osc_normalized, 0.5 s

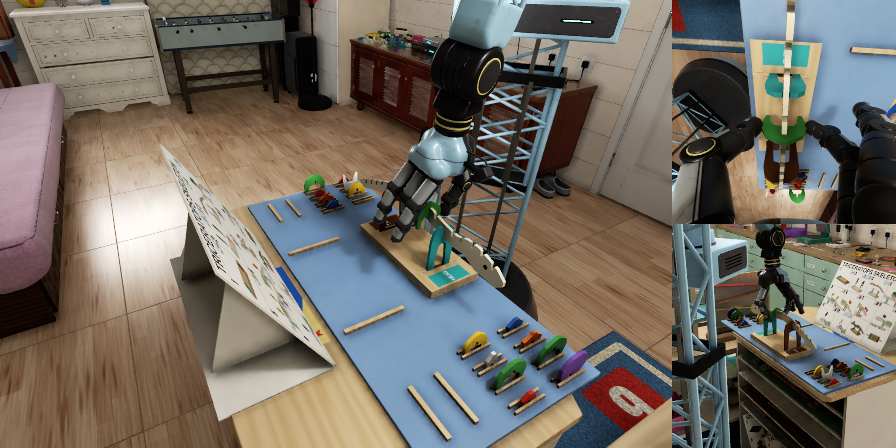R 577 -19 922, -5 -10 -99, 82 -57 1, 55, tips 0 -40 176, 30 96 176, 0 38 178, -30 96 176. Base. Camera 1263 129 1348, -74 -38 -56, -46 89 -1

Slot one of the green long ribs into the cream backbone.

[-0.001, -0.002, -0.014, 0.000, 0.000, 0.000, 0.22, 0.000, -0.066, 0.006, 0.000, 0.000, 0.000, 0.000, 0.098, 0.014, 0.000, 0.000, 0.000, 0.000, 0.000, 0.000]
